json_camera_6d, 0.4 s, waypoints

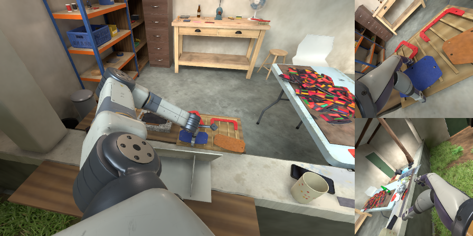R 540 355 105, 30 -38 88, 95 22 -23, 96, tips 15 -12 123, 21 106 124, 4 106 125, -13 107 122, -28 104 102. L 89 100 872, 0 75 66, -18 65 -74, 96, tips 15 12 123, 24 -105 124, 6 -106 125, -9 -40 66, -21 -39 60. Base. Head 62 41. Camera 678, 0 -75 -66
{"right": {"position": [0.540, 0.355, 0.105], "rotation": [0.104, -0.900, -0.422, 0.948, 0.218, -0.233], "gripper": 0.096, "thumb": [0.015, -0.012, 0.123], "index": [0.021, 0.106, 0.124], "middle": [0.004, 0.106, 0.125], "ring": [-0.013, 0.107, 0.122], "little": [-0.028, 0.104, 0.102]}, "left": {"position": [0.089, 0.100, 0.872], "rotation": [0.983, 0.122, -0.138, -0.184, 0.648, -0.739], "gripper": 0.096, "thumb": [0.015, 0.012, 0.123], "index": [0.024, -0.105, 0.124], "middle": [0.006, -0.106, 0.125], "ring": [-0.009, -0.040, 0.066], "little": [-0.021, -0.039, 0.060]}, "base": [0.000, 0.000, 0.000], "head": [1.090, 0.722]}

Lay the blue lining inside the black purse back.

{"right": {"position": [0.540, 0.355, 0.105], "rotation": [0.104, -0.900, -0.422, 0.948, 0.218, -0.233], "gripper": 0.096, "thumb": [0.015, -0.012, 0.123], "index": [0.021, 0.106, 0.124], "middle": [0.004, 0.106, 0.125], "ring": [-0.013, 0.107, 0.122], "little": [-0.028, 0.104, 0.102]}, "left": {"position": [0.091, 0.103, 0.876], "rotation": [0.983, 0.122, -0.138, -0.184, 0.648, -0.739], "gripper": 0.096, "thumb": [0.015, 0.007, 0.124], "index": [0.024, -0.101, 0.125], "middle": [0.006, -0.101, 0.125], "ring": [-0.010, -0.040, 0.066], "little": [-0.021, -0.039, 0.060]}, "base": [0.000, 0.000, 0.000], "head": [1.090, 0.722]}
